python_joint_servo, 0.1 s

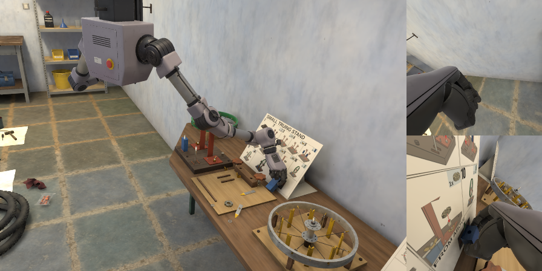R joints 14 35 47 -3 -70 105, 352 -709 56, 5 -2 -100, -41 -91 0, 33, tips 15 22 125, 23 70 125, 5 70 125, -11 40 66, -27 37 59. L joints -5 39 126 17 -86 42, 440 420 282, 0 0 -100, -93 -37 0, 0, tips 21 -44 81, 20 -47 125, 5 -44 74, -11 -40 66, -27 -38 60. Torso joints 598. Base. Camera -906 -1168 871, 73 54 -42, 61 -79 6
right.servo_j([0.236, 0.609, 0.814, -0.048, -1.215, 1.837])
right.gripper.move(0.033)
right.move_thumb(0.015, 0.022, 0.125)
right.move_index(0.023, 0.070, 0.125)
right.move_middle(0.005, 0.070, 0.125)
right.move_ring(-0.011, 0.040, 0.066)
right.move_little(-0.027, 0.037, 0.059)
left.servo_j([-0.086, 0.680, 2.207, 0.301, -1.494, 0.725])
left.gripper.move(0.000)
left.move_thumb(0.021, -0.044, 0.081)
left.move_index(0.020, -0.047, 0.125)
left.move_middle(0.005, -0.044, 0.074)
left.move_ring(-0.011, -0.040, 0.066)
left.move_little(-0.027, -0.038, 0.060)
torso.move(0.598)
base.move(0.000, 0.000, 0.000)

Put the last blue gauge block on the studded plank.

right.servo_j([0.233, 0.610, 0.819, -0.046, -1.218, 1.837])
right.gripper.move(0.016)
right.move_thumb(0.017, 0.048, 0.117)
right.move_index(0.022, 0.059, 0.123)
right.move_middle(0.005, 0.058, 0.121)
right.move_ring(-0.011, 0.040, 0.063)
right.move_little(-0.027, 0.038, 0.057)
left.move_index(0.020, -0.048, 0.125)
left.move_middle(0.005, -0.043, 0.075)
left.move_little(-0.027, -0.037, 0.060)
